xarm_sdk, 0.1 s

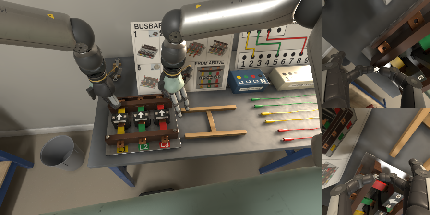R 511 -107 68, 0 1 -100, -86 -51 0, 9, tips 0 -15 128, 23 80 144, 0 12 130, -23 86 142. L 523 133 66, -1 0 -100, -74 -67 1, 10, tips 0 15 129, 23 -78 145, 0 -12 131, -23 -83 143. Base. Head -9 56. Camera 125 -11 592, 55 -9 -83, -16 -99 0
right.set_servo_cartesian([510.8, -107.3, 67.6, -179.9, 0.4, -59.2])
right.set_gripper_position(60)
right.move_thumb(0.0, -14.6, 128.4)
right.move_index(23.0, 80.4, 144.0)
right.move_middle(0.0, 12.0, 130.2)
right.move_ring(-23.0, 86.1, 142.0)
left.set_servo_cartesian([523.4, 133.5, 65.6, 179.6, 0.1, -47.9])
left.set_gripper_position(65)
left.move_thumb(0.0, 14.8, 128.6)
left.move_index(23.0, -77.5, 145.1)
left.move_middle(0.0, -12.5, 131.0)
left.move_ring(-23.0, -83.3, 143.5)
base.move(0.0, 0.0, 0.0)
head.move(-8.9, 55.9)

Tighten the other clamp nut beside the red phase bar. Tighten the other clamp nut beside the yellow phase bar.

right.set_servo_cartesian([511.1, -107.3, 66.7, -179.6, 0.1, -34.7])
right.set_gripper_position(75)
right.move_thumb(0.0, -16.0, 128.4)
right.move_index(23.0, 80.7, 144.2)
right.move_middle(0.0, 13.0, 130.2)
right.move_ring(-23.0, 86.8, 141.7)
left.set_servo_cartesian([523.6, 133.5, 65.7, 180.0, 0.4, -23.4])
left.set_gripper_position(76)
left.move_thumb(0.0, 15.8, 128.6)
left.move_index(23.0, -77.4, 145.2)
left.move_middle(0.0, -12.6, 130.4)
left.move_ring(-23.0, -83.0, 143.7)
head.move(-8.8, 55.9)
